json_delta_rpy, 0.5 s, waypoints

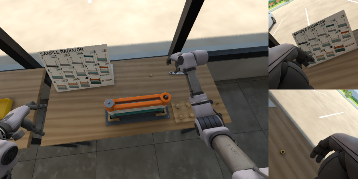R 619 -399 180, 0 -1 -100, 99 17 0, 60, tips 15 10 124, 24 85 125, 5 84 125, -11 40 67, -27 38 60. L 450 311 336, 0 -20 -98, -100 0 0, 96, tips 15 12 123, 26 -105 124, 5 -106 125, -16 -106 122, -40 -102 103. Base. Head -17 64. Camera 219 -18 874, 42 -13 -90, -30 -96 0

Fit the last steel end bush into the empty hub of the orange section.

{"right": {"position": {"x": -81.4, "y": -141.0, "z": -107.6}, "rotation": {"roll": 0.6, "pitch": -0.4, "yaw": -34.3}, "thumb": {"thumb_x": 0.1, "thumb_y": -0.3, "thumb_z": 0.0}, "index": {"index_x": -0.4, "index_y": 0.2, "index_z": 0.0}, "middle": {"middle_x": 0.0, "middle_y": 0.2, "middle_z": 0.0}, "ring": {"ring_x": -0.1, "ring_y": -0.1, "ring_z": 0.0}, "little": {"little_x": -0.3, "little_y": -0.1, "little_z": -0.5}}, "left": {"position": {"x": 0.0, "y": -0.1, "z": 0.0}}, "base": {"forward": 0.1, "left": 0.0, "turn_left": 0.0}, "head": {"pan": 0.1, "tilt": 0.0}}
